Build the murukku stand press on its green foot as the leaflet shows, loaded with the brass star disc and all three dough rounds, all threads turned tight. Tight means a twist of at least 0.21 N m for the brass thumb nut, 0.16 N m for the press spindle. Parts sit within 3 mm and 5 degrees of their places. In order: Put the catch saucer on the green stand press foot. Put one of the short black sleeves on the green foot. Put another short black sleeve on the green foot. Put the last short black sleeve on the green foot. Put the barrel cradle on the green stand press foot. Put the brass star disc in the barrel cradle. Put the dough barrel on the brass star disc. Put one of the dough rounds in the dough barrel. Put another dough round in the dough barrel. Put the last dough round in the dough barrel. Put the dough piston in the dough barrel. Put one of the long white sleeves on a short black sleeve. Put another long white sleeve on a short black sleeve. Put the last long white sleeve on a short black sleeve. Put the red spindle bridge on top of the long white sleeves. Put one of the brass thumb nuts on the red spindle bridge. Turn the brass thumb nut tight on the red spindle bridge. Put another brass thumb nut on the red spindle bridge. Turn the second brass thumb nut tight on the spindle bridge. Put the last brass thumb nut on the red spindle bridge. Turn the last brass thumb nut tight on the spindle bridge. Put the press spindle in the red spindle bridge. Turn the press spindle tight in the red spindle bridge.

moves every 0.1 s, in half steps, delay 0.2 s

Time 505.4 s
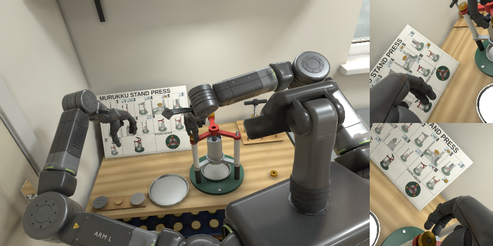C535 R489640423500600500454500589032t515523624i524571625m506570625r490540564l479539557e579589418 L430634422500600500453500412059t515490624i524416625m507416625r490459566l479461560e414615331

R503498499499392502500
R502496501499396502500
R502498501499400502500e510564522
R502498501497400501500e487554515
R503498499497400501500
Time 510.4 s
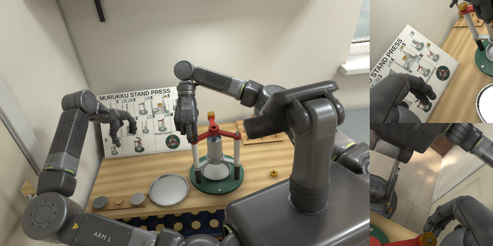C535 R489640423500600499491499400020t515529624i523564625m506565625r490540564l479539558e553610416 L430634422500600500453500412059t515490624i524416625m507416625r490459566l479461560e414615331

R504498501502536501500r500500497e538500525
R504498501503578499500r500500497l500500498e588500546
R506498500500606500500r500500497l500500498e624496551
R504498501499614502500
R504498501499616502500t503518494m500491496r500501497l500501498e615470521
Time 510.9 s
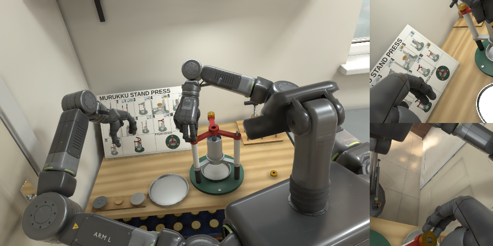C535 R489640423501600500440501420019t514530624i524563625m505564625r490540559l479540554e568610423 L430634422500600500453500412059t515490624i524416625m507416625r490459566l479461560e414615331

R504498499501616503500t503517495i498489497m500491497l500501498
R504498499501610503500
R504498499499602502500t503516495r499501499l500501499e546420474
R504498499499598502500t503515496i498490497m500492497
R504498499502596501500t503514496i498491497r500502499
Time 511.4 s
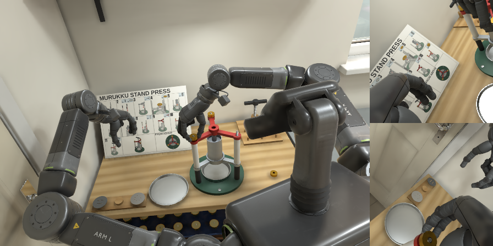C535 R489640423501600499400501494019t515530624i525563626m505564625r490541557l478541552e590597423 L429634422500600500453500412059t515490624i524416625m507416625r490459566l479461560e414615331

R504500499502594501500m501493497e479406441
R504500499500598500500t502513496
R504498499500604500500t502514496
R503498499503608499500t501515496i498490497r499501500
R503498499503612499500t502516495i498489497m499492497e406468439
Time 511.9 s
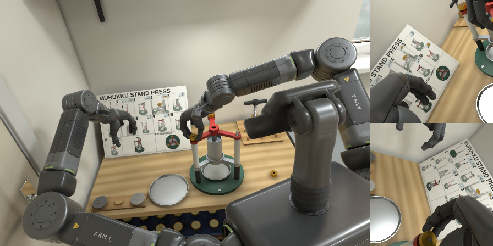C535 R489640423500600499431501573020t516529624i524564626m507564625r490543556l478542551e584574409 L429634422500600500453500412059t515490624i524416625m507416625r490459566l479461560e414615331

R502498501503616499500t501509498i499495499m500496499e403502463
R502498501500618500500t500501500i500501500m501500500r501499500e401542494
R503500499500566500500t500499500m500501500e445566535
R504500499500478500500i500502500m500502500e520562565
R506498502500412500500t501498500i500502500m500502500
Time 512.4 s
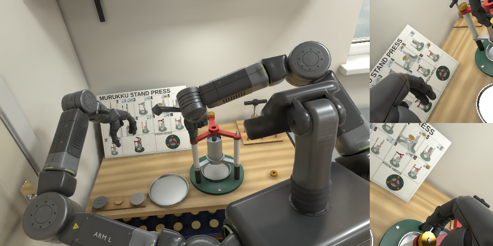C535 R488640423500600500515500599023t515527624i525565626m507566625r491542556l478542551e564577404 L429634422500600500453500412059t515490624i524416625m507416625r490459566l479461560e414615332

R506496500500386500500t500498500i500503500m500503500
R505498497500382500500t499497500i500505500m500504500r499500503l500499501e592542554
R501498496499382502500r499499504l500498505
R501498498499386502500i499502500r500497504l500499504
R502498501501394503500m499501500r500499505
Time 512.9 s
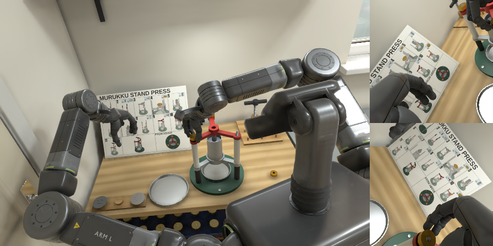C535 R489640423501600499431501572031t515524625i524570626m507570625r490542559l478540553e584589419 L430634422500600500453500412059t515490624i524416625m507416625r490459566l479461560e414615331

R501496503501398504500r500500504l500500502
R502496501499398504500r500501503
R502496501499400502500r500500502l500500502
R502498501500396500500r500500502
R503498499500390500500t500502500i500498500m500499500l501499503
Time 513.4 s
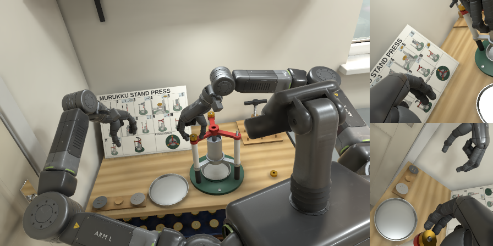C535 R489640423501600500401501490033t515523625i524570626m506571625r490541564l478540557e588608427 L430634422500600500453500412059t515490624i524416625m507416625r490459566l479461560e414615331

R503500499499386502500t500506500i500494500m500496500l501499502
R501498498499386502500m500496500e391512474
R501498498500386500500t500505500i500495500m500496500
R503496499502388501500t500503500i500499499m500496500e374472440
R504498499500444500500t500505498i500495498m500498499
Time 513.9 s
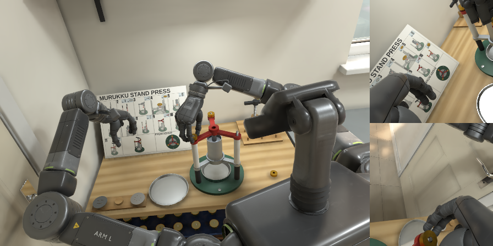C535 R489640423500600499455499411023t516528625i524566626m506567625r490541566l479539559e565615423 L429634422500600500453500412059t515490624i524416625m507416625r490459566l479461560e414615331

R504498499503532499500t500514496i499492498m500495498r500500497l500500498
R506498502503594499500t500523492i498489497m500493497
R508496500502614501500t501523492i498489497m500493497r500500497l501500497e618498543
R504498499500616500500t503521493i498487497m500491497r500500497e611478526
R503498499500614500500i498487496m500490496r500500497l501501498
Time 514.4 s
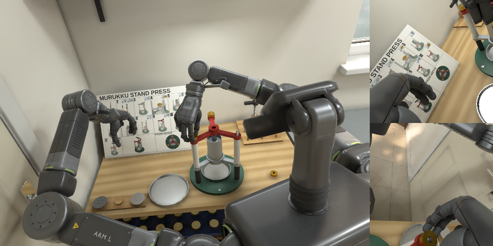C535 R489640423500600500434500425019t513531624i524565625m506566625r490541563l479539557e573614426 L430634422500600500453500412059t515490624i524416625m507416625r490459566l479461560e414615331

R503498499502608501500t505520493m500489496r500500497l500500498
R503498499502602501500m500490496r500500497l500500498
R502498501501600503500e534426479
R502498501501598503500t505520494i498489497m499491497r500501497l500501498
R503496499502598501500
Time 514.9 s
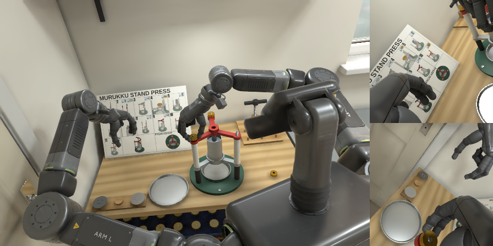C535 R489640423500600499400501510019t514530624i524564625m507565624r490540559l479539554e591601425 L429634422500600500453500412059t515490624i524416625m507416625r490459566l479461560e414615331

R503498499500602500500
R502498501500608500500t504518494m500492497r499501499l500501499e442426451
R502498501500612500500t504517494m500493497l500501499
R502498501500614500500t503515495i498491497m500495498
R502498501500616500500t501508498i499496499m500498499e398470443
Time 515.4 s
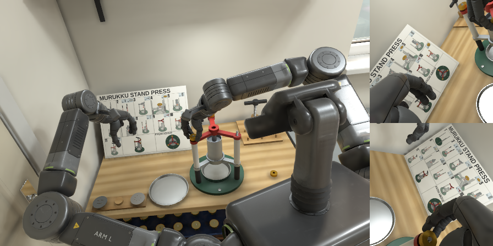C535 R489640423500600499448500586019t516530624i525564626m506564624r490542557l478541552e581582414 L429634422500600500453500412059t515490624i524416625m507416625r490459566l479461560e414615331

R502498501501616498500t499501500i500501500m500501500r501500500l500499501e394504458
R503498499503588499500t499500500i500502500e419530483
R503498499500544500500t500500499i500502500m500502500
Rt501499500i500503500m500503500
Rt502498500i500504500m500504500
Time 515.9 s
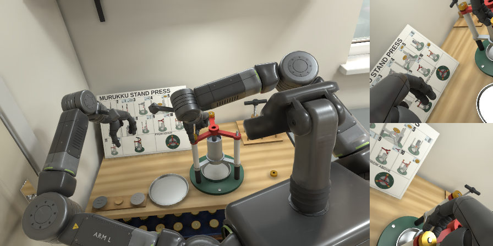C535 R489640423500600500527500596025t514526624i525566625m506566624r491542557l478540552e561583407 L429634422500600500453500412059t515490624i524416625m507416625r490459566l479461560e414616332

Rt501497500i500505500m500504501r500498503l501499502
Rt501497500i499503500r499498506l501499504
Rt500498500l500499503
R501500498l500500502
Rr500500502l500500502
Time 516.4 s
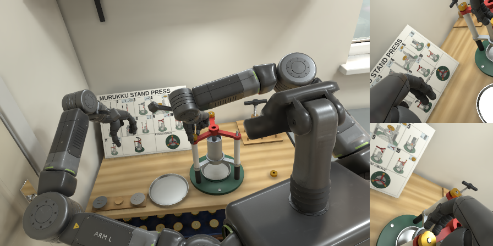C535 R489640423500600500526500596033t515523625i524571626m506570625r490540562l478539556e561583407 L429634422500600500453500412059t515490624i524416625m507416625r490459566l479461560e414615331

Rr500500502
Rr500500502l501500502
Rr500500502
Rr500500502l500500502
R502498501500490500500l500500501
R504498501500450500500e540516533
R504498499500408500500
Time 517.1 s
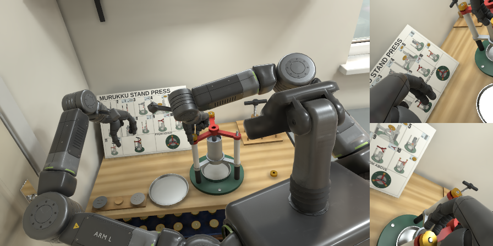C535 R488640423500600500526500597033t515523625i524571626m506570625r490540566l479539559e561583407 L429634422500600500453500412059t515490624i524416625m507416625r490459566l479461560e414615331

R506496500499388502500
R506496500499384502500
R504498499500382500500
R503498499500384500500e573560542
R501498498499390502500
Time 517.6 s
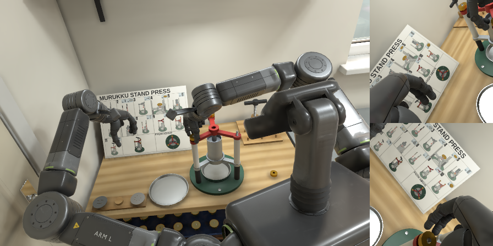C535 R489640423501600499437501577033t515523625i524571626m506570625r490540566l479539559e583592420 L430634422500600500453500412059t515490624i524416625m507416625r490459566l479461560e414615331

R503498499499396502500
R502498501499398502500
R502496501499398502500
R502498501499396502500
R503500499499392502500
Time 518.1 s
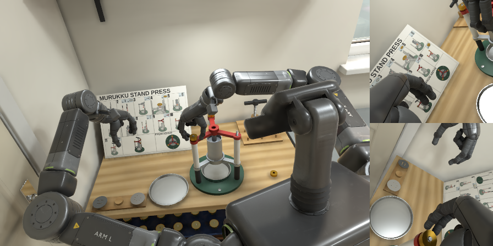C535 R489640423501600500400501495033t515523625i524571626m506570625r490540566l479539559e588609427 L430634422500600500453500412059t515490624i524416625m507416625r490459566l479461560e414615331

R503500499500388500500t500505500i500495500m501495500
R501498498500386500500
R501498498500384500500t500505500i500494500m500495500e380492461
R503498499500386500500i500498500m500499500e377470443
R505498497500420500500t500506499i499496499m500497499r500500499
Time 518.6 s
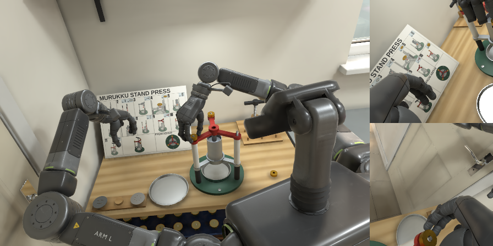C535 R488640423500600499441500419025t515527625i524567626m507566625r490540566l479539559e566617424 L429634422500600500453500412059t515490624i524416625m507416625r490459566l479461560e414615331

R505498497503502499500t501514496i499492497m500493497r500500497l500500498
R506498500503576499500t502522492i499489496m499490495l501500497
R508498502502610501500m499492496r500500497e617510549
R506496500499618502500t503522493i498488497m500490497r500500497l501501497e616496536
R505496497499614502500t504519494m500489497r500500497
